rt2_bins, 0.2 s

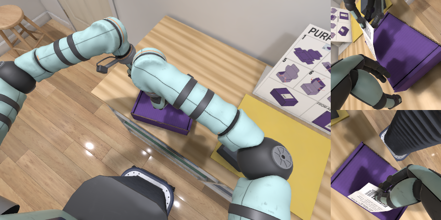R 494 38 970, 71 -2 -71, -71 -2 -71, 0, tips 17 35 104, 23 42 105, 3 45 105. L 521 170 935, 4 27 -96, -22 94 26, 36, tips 13 -15 104, 17 -64 106, 4 -64 105. Base. Camera 269 -61 1440, 34 16 -93, 44 -90 1

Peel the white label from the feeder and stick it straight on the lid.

0 128 128 128 128 128 128 255 127 128 128 128 129 129 128 127 127 128 128 128 128 128 128 138 128 128 128 128 128 128 128 128 128 128 128 128
